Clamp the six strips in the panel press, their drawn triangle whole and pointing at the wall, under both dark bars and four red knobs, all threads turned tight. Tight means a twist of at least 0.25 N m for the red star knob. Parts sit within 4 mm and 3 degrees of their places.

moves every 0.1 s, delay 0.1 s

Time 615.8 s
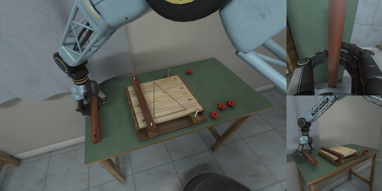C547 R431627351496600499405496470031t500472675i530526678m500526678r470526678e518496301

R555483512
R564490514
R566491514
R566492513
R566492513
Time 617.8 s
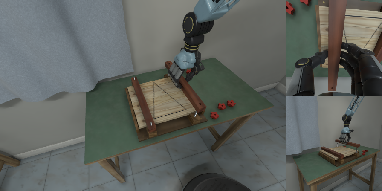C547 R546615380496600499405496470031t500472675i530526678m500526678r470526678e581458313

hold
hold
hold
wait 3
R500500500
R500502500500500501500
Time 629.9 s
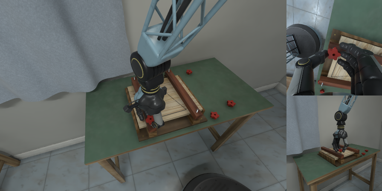C547 R503617325500600500450500586035t500471676i530524678m500529679r470522677e546455272

R502502500
R502504500
R501505500
R500507500
R500508499
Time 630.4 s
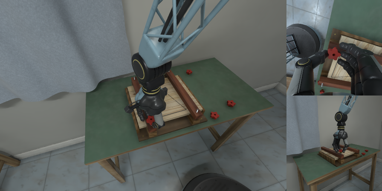C547 R504619325500600500450500586035t500471676i530524678m500529679r470522677e546455273

R500508500
R500506500500503500500
R500503500500515500500
R501501500500528500500e490504488
R501501500500534500500t500505499
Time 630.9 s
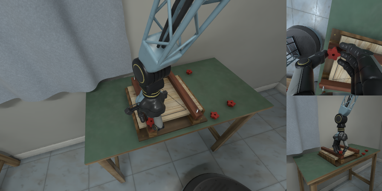C547 R504622325500600500457500590035t500470676i530524678m500528679r470522677e543457273

R500501500500533500500i500499499m500494498r500499500
R500501500500522500500t500506499
hold
Rt500507498i500499500r500499500
Rm500493498
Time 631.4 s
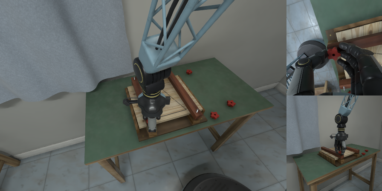C547 R504622325500600500500500600034t500471676i530523677m500528678r470522677e539458268

Rt500504499m500495499
Rt500501500m500498500
Rt500499500i500501500m500501500r500501500
Rt500499500i500502500
Rt500499500m500501500r500502500
R500500501t500499500i500502500m500501500r500502500
Rt500497500i500504500m500503500r500504500
Rt500493500i500508500m500506500r500510500
Rt500492500i500509501r500510501
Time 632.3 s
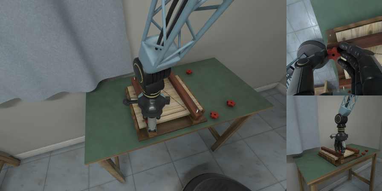C547 R504622325500600500500500600039t500468676i530525677m500530678r470524677e539459268

Rt500495500m500503500r500508501
Rt500499500
Ri500502500m500499500r500502500
R499500501
R492498506
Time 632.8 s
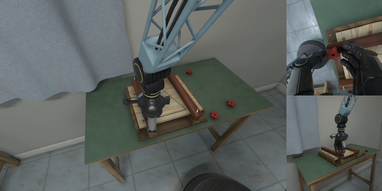C547 R504622325500600500500500600049t500463676i530534678m500535678r470534678e539459268

R484497512
R482498522
R487499530t500502499
R502500534
R518500531t500505499
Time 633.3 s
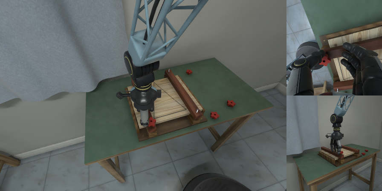C547 R497622334500600500500500600052t500459677i530534678m500534678r470534678e536462271

R533501516t500506499
R539501497t500504499e515489503
R529500477
R513501467t500498500
R495501468t500496501
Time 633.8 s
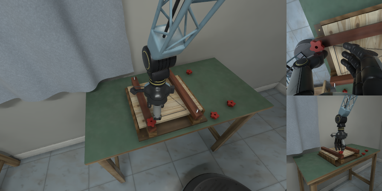C547 R510622336500600500500500600042t500469674i530535678m500534678r470534678e541460276

R479501475t500494502
R468500488t500493502
R464500503t500496501
R475501520
R488500530
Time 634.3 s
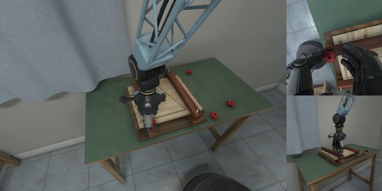C547 R499622329500600500499500600051t500460677i530535678m500534678r470534678e538460269

R506500533t500503500
R522501529t500506499
R536501512t500507499
R541501492t500505499
R526500474
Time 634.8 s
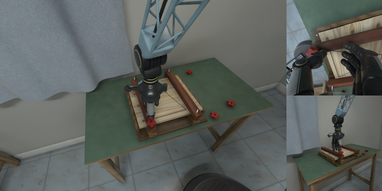C547 R506622341500600500501500600045t500466675i530535678m500534678r470534678e537462277

R508501465t500499500e506490480
R490501468t500497501
R476500476t500494501
R467500493t500494501
R466501509t500497500
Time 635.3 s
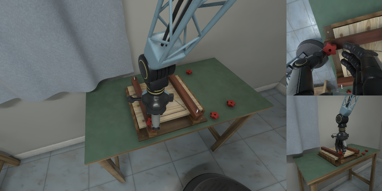C547 R506622327500600500499500600048t500463676i530535678m500534678r470534678e540458270

R478501523
R492500532t500502500
R510500532t500504500
R527500526t500507499
R538501507t500507499
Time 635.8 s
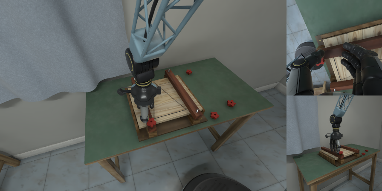C547 R498622339500600500501500600051t500460676i530535678m500534678r470534678e535463274

R538501487t500503500
R521501471
R504501465
R486501470t500496501
R472500480t500493501e486503482
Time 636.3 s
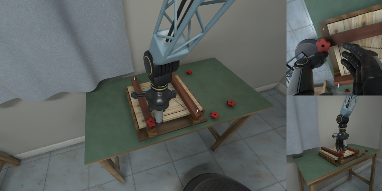C547 R510622331500600500500500600042t500469675i530535678m500534678r470534678e542458274

R465500497t500494501
R467501512t500499500
R481501526
R496500533t500503499
R515500531
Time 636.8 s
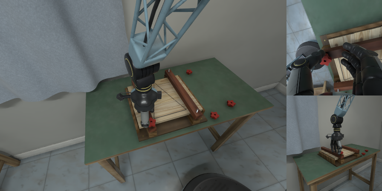C547 R497623333500600500500500600053t500458677i530535678m500534678r470534678e535462271

R531500522t500506499
R539500501t500505499
R533500481t500501500
R515501469
R501501467t500497501
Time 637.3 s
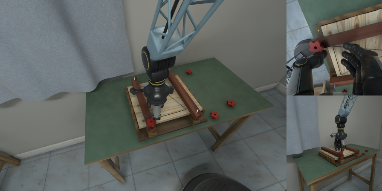C547 R510622337500600500501500600044t500467675i530535678m500534678r470534678e540460277

R496501477t500495501
Rt500492502
Rt500493501
R499500499
Rt500496501
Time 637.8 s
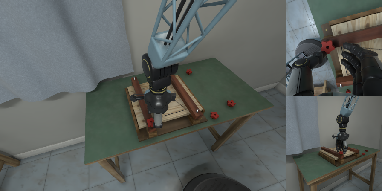C547 R510623329500600500500500600048t500464676i530535678m500534678r470534678e541458272

R500498499
R501494499
R503487498
R508481499500502500500
R520482502500505500500t500502500
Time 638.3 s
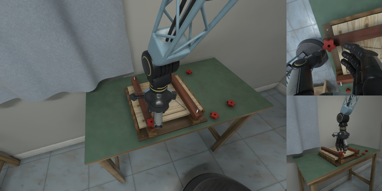C547 R510619329500600500500500600050t500461677i530535678m500534678r470534678e543456270

R534486506500508500500e518489496
R549494510500511500500
R559501511500514500500t500502499
R564505512500515500500
R564507512500515499500
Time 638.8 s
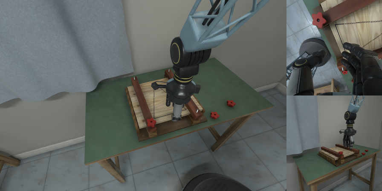C547 R533615334499600500519500598048t500463676i530535678m500534678r470534678e554450271

R564508512500515499500
R564509512500516499500
R563509512500516499500
R561510512500515499500e513504526
R554515510500513500500e508509529
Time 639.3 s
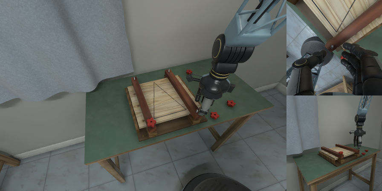C547 R566619342500600500546500589047t500464676i530535678m500534678r470534678e564449283

R547520509500511500500
R538526507500509499500
R529529506500507499500
R519526504500504499500
R510517502
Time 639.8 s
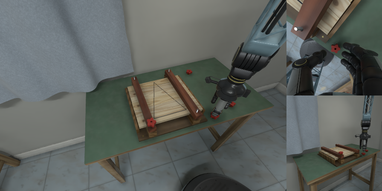C547 R586632347500600499560501580047t500464676i530535678m500534678r470534678e569456302

R504508500501501500500
hold
hold
hold
hold
hold
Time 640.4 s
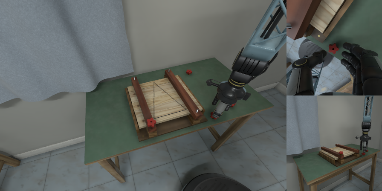C547 R588635347500600500561500579047t500464676i530535678m500534678r470534678e571458308

R500504500
R500509500
R500515500
R500519500
R500518500
R500515500
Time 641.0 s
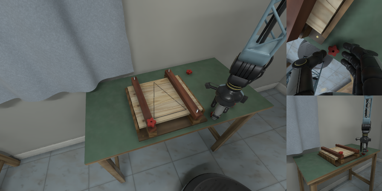C547 R588641347500600500561500579047t500464676i530535678m500534678r470534678e573462314

R500510500
R500505500
R500502500
hold
hold
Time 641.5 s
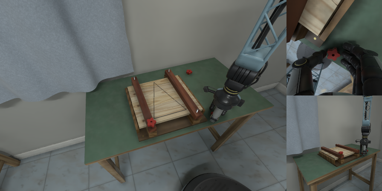C547 R588646347500600500561500579047t500464676i530535678m500534678r470534678e576465319

Rt500501500i500498500m500497500r500498500
Rt500505500i500495500m500494500r500495500
Ri500495500
Ri500495500m500494500r500495500
Rt500504500i500495500m500495500r500495500
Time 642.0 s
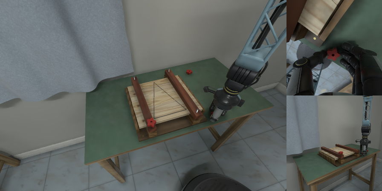C547 R588646347500600500561500579040t500467676i530531678m500530678r470531678e576465319

Rt500501500i500495500m500499499r500495500
Rt500505499i500498500m500497499r500499500
Rt500510497i500497499m500494498r500497499
Rt500514496i500496498m500491498r500496498
hold
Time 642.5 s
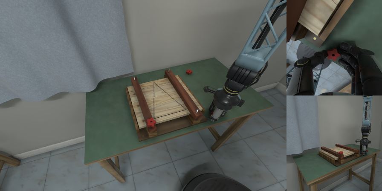C547 R588646347500600500561500579036t500470675i530526678m500528678r470526678e576465319

Rt500512497i500495499m500487497r500495499
Rm500485496
hold
R500499500t500509498m500486497
R500494500t500507498m500487497
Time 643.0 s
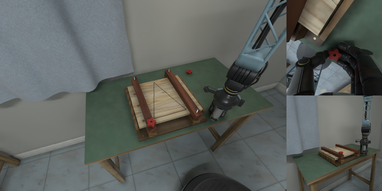C547 R588646347500600500561500579034t500474675i530520676m500530679r470520676e576465319

R499487500t500506498i500501500m500488497r500501500
R494474499500499500500t500504499i500502501m500488497r500502501e488483472
R486463498500498500500t500503499m500489497e491475459
R474455496500496500500i500502501r500502501e495470450
R464455494499494500500e500471449
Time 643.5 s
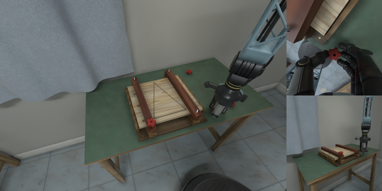C547 R585636347499600501560500580034t500473675i530521677m500530679r470521677e573458308

R455461493499492499500t500504499m500489497e504476456
R452469493499491499500t500505499e503483465
R457479495500492500500m500489497
R467488496500495500500t500506499
R481498497499497500500
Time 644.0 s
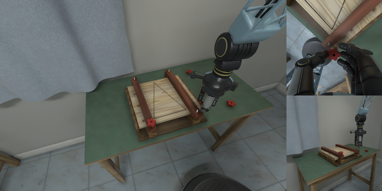C547 R564617343500600501549499587035t500471676i530522677m500529679r470522677e575447287

R492503499
R498504500
R500501500500500501500t500505499m500491498
Ri500501500r500501500
hold
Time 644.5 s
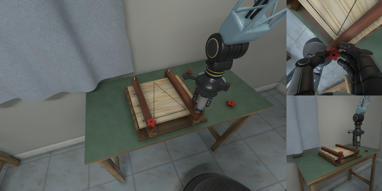C547 R559617342500600500547500588035t500471676i530522677m500529679r470522677e573447286

Rt500504499m500492498
R500501500i500501500m500491498
R500502499
R500504499
R500506499
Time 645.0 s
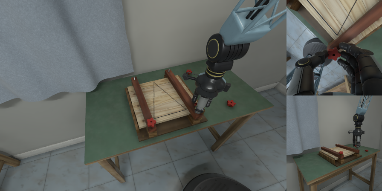C547 R559618341500600500547500588035t500471676i530523677m500529679r470523677e573447287

R500507500t500506499m500490498
R500508500
R500507500
R500506500500502500500t500505498m500492498
R500503500500514500500
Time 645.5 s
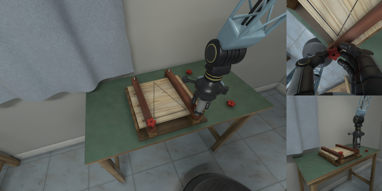C547 R559622341500600500547500588035t500471676i530523677m500529679r470523677e571449290

R500501500500528500500t500504498r500501500
R500501500500535500500t500505499m500492498
R500501500500533500500t500507499i500499500m500491498r500499500
R500501500500521500500t500508498m500490498
Rt500509498i500498500
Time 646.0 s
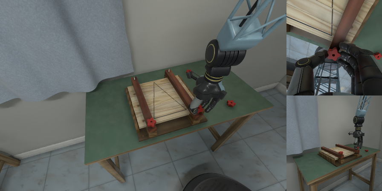C547 R559622341500600500583500556034t500471676i530523677m500528679r470523677e566450288

R500501500500502500500t500508498i500499500m500491498
Rt500507498
Rt500506498i500501500m500492498r500501500
Rt500504499m500494499
Rt500501500m500498500r500501500
Rt500499500m500501500
hold
Rt500499500i500501500m500501500r500501500
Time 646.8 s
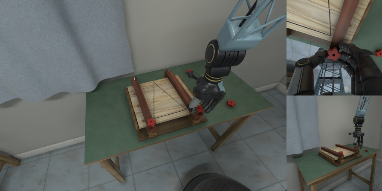C547 R559622341500600500585500553037t500470676i530523677m500530679r470523677e565450288

Rt500499500i500502500m500501500
Rt500497500i500504500m500503500r500504500
Rt500493499i500509500m500506499r500509500
Rt500493499i500509500m500505499r500510500
Rt500496500i500508501m500502500r500508501
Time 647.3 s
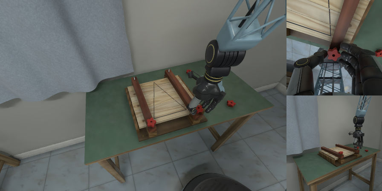C547 R559622341500600500585500553045t500466676i530528677m500534679r470528677e565451288

Rm500500499
Rm500499500
R501499502
R501498511
R503498521
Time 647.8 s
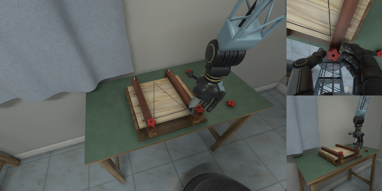C547 R559622342500600500585500553049t500463676i530534678m500534678r470534678e565450288

R511499526
R520500526
R530500515t500503499
R536500500t500507499
R529500479t500507499
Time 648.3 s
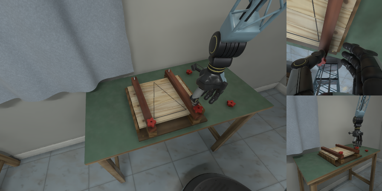C547 R567622353500600500585500553051t500460676i530534678m500534678r470534678e567452294

R515500465
R494501464
R479501472
R470501489500499499500t500496501
R467501505t500494501
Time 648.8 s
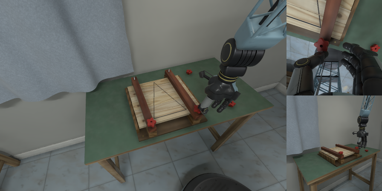C547 R569622339500600500585500553041t500470675i530534678m500534678r470534678e572448289

R474501522t500493501
R486500533t500496501
R505500532t500499500
R521500526t500502500
R532500511
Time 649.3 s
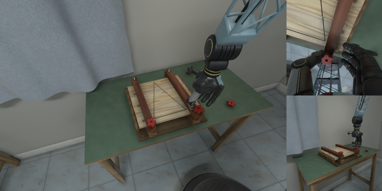C547 R562622350500600500584500553054t500457677i530534678m500534678r470534678e565452291

R536501495t500507499
R527501475t500508499
R510501463t500504499
R490500465
R475501475t500498500
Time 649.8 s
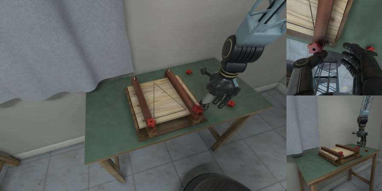C547 R573622344500600500585500553044t500468675i530534678m500534678r470534678e573450293

R469501493t500496501
R468501510t500493502
R477500525t500494501
R490500534t500498500
R509500531
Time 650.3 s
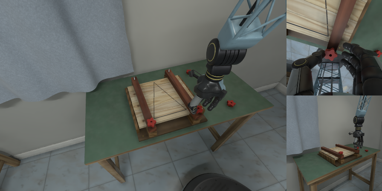C547 R560622345500600500584500554051t500460676i530534678m500534678r470534678e566451289

R524500523t500503500
R533500507
R536501489t500507499
R524501470t500507499
R505501462
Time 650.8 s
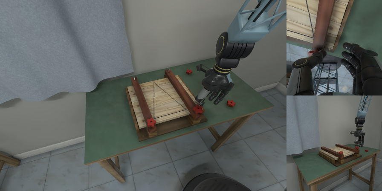C547 R573622350500600500585500552047t500464676i530534678m500534678r470534678e570452295

R485501468
R473501479t500498501
R468501496t500495501
R468500514t500492502
R480501528t500493501
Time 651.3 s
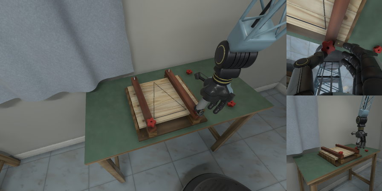C547 R564622339500600500584500554046t500466676i530534678m500534678r470534678e569449288

R495501534
R513500529
R526500520t500503500
R534500503t500505499
R535501485t500507499
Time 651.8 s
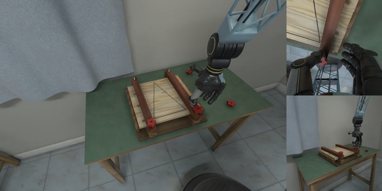C547 R566623353500600500585500553054t500458677i530534678m500534678r470534678e567453295

R520501467t500506499
R500500462
R481501470
R472501482
R478501492t500495501
